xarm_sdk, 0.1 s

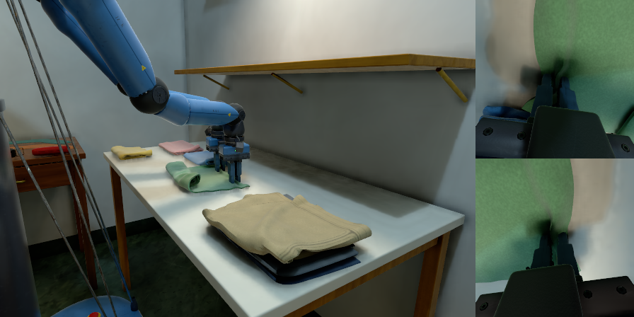R 557 -91 16, 1 0 -100, 98 -18 1, 12. L 581 57 16, 1 -1 -100, -98 19 -1, 11. Base. Camera 16 -956 350, 52 82 -25, 84 -54 0
right.set_servo_cartesian([557.0, -90.5, 15.7, 179.3, 0.1, 79.9])
right.set_gripper_position(108)
left.set_servo_cartesian([581.4, 57.4, 15.6, -179.6, -0.3, -100.7])
left.set_gripper_position(104)
base.move(0.0, 0.0, 0.0)

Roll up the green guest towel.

right.set_servo_cartesian([553.3, -90.3, 11.4, 179.9, 0.1, 79.9])
right.set_gripper_position(79)
left.set_servo_cartesian([578.3, 58.6, 10.9, -180.2, 0.0, -100.7])
left.set_gripper_position(85)
